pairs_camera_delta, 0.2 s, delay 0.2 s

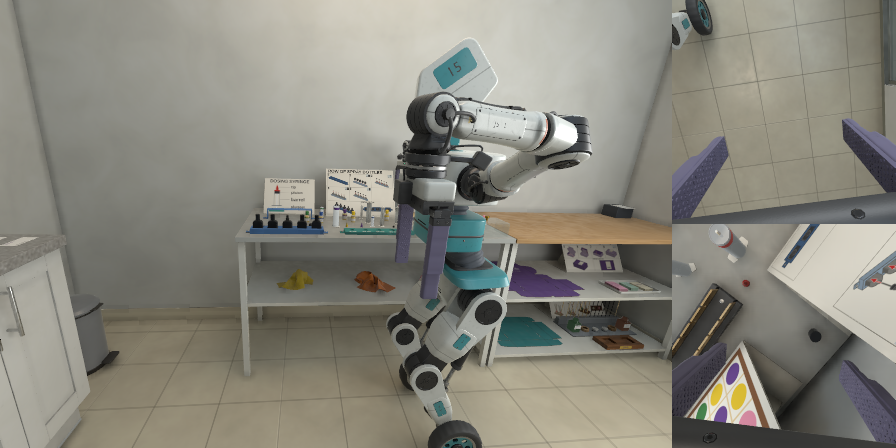R 426 -220 1927, -4 96 27, -58 -24 78, 126. L 136 83 543, -4 96 28, 10 28 -96, 128. Base. Camera 469, 4 -96 -28

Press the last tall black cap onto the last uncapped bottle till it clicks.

R: position x=-6 y=+38 z=+18 rotation rx=+0.1 ry=+0.1 rz=+0.0
